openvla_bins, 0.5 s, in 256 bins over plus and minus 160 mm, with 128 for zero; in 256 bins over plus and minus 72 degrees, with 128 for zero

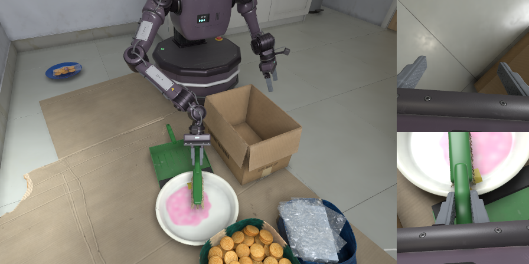R -5 128 1049, 1 100 7, -100 1 -1, 22. L 368 -240 1227, 33 81 49, -40 59 -70, 110. Camera 888, 0 -74 -68

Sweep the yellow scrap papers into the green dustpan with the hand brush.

127 100 129 128 128 128 0 128 128 128 128 128 128 255
